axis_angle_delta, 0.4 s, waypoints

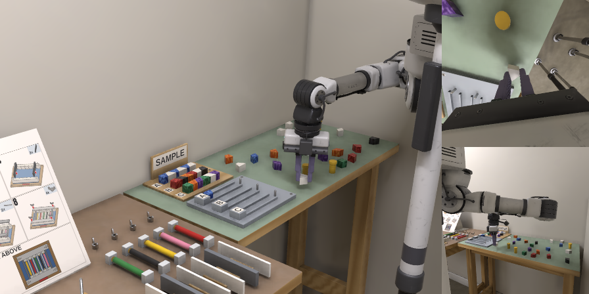R 507 117 40, 0 0 -100, -70 -72 0, 19. Base. Camera -589 1162 701, 76 -54 -36, -57 -82 1

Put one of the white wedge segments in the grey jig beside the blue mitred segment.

position: 1.2 3.3 3.0; rotation: -0.01 0.05 1.00 21.6; gripper: 1.3
base: 0.0 0.0 0.0
